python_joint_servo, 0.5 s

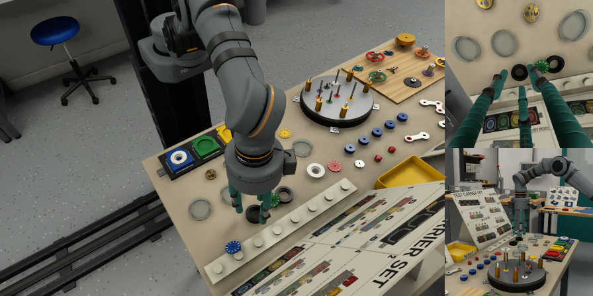R joints 7 5 45 69 -22 78 -64, 659 -104 40, -1 1 -100, -50 87 1, 50. Torso joints 703. Base. Camera 906 -279 616, -58 27 -77, 51 86 -8
arm.servo_j([0.116, 0.082, 0.782, 1.212, -0.377, 1.366, -1.114])
arm.gripper.move(0.050)
torso.move(0.703)
base.move(0.000, 0.000, 0.000)

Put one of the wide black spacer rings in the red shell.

arm.servo_j([0.102, 0.097, 0.793, 1.265, -0.347, 1.276, -1.054])
